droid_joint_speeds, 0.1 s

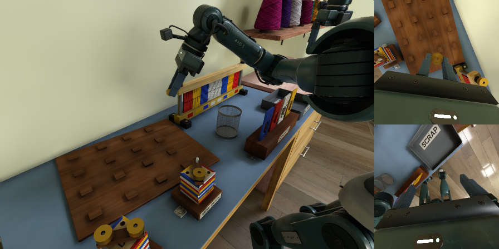R joints 113 35 -86 104 -67 102 -108, 400 -116 302, 0 0 -100, 0 -100 0, 110. L joints 72 -21 58 123 -82 -94 -14, 337 485 216, 6 44 -89, 99 -15 -1, 28. Torso joints 410. Base. Camera -196 607 439, 81 -25 -53, -29 -96 2

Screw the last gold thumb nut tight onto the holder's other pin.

[-0.01, 0.01, 0.00, 0.01, -0.01, -0.01, 0.00, 0.00, -0.16, 0.17, -0.03, -0.22, -0.69, -0.21, 1.85, 0.88, 0.005, 0.000, 0.000, 0.00]
